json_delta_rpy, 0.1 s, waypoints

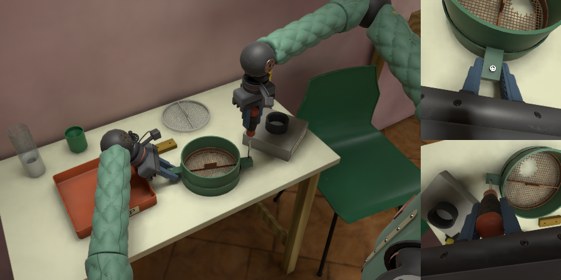R 607 -107 197, 1 0 -100, 39 92 0, 28. L 774 68 28, -49 -51 -71, -73 69 0, 26. Camera 190 665 940, 43 -59 -68, -81 -59 -1

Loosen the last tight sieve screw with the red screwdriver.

{"right": {"position": {"x": -0.1, "y": -0.5, "z": -2.6}, "rotation": {"roll": -0.1, "pitch": 0.7, "yaw": 52.4}, "grip": 0.00}, "left": {"position": {"x": 0.0, "y": 0.0, "z": 0.7}, "rotation": {"roll": -0.4, "pitch": 0.4, "yaw": 0.3}, "grip": 0.00}}
